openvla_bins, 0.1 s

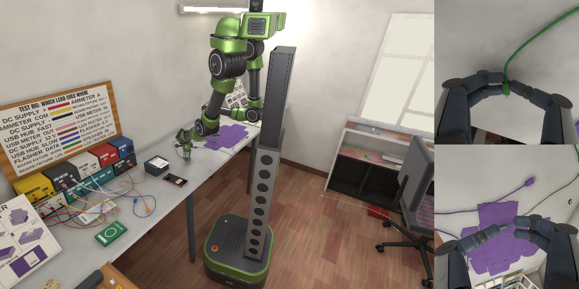R -48 -70 1767, -21 67 71, -86 -48 20, 20, tips 0 -19 129, 12 18 131, -12 18 131. L -206 108 1680, 4 88 47, 12 -47 88, 6, tips 0 12 127, 12 -11 129, -12 -11 130. Base. Camera 1757, 2 -86 -50

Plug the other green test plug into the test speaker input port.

130 129 136 122 151 142 42 128 128 128 128 128 128 128 128 128 128 128 128 128 128 128 0 128 128 128 128 128 128 128 128 128 128 128 128
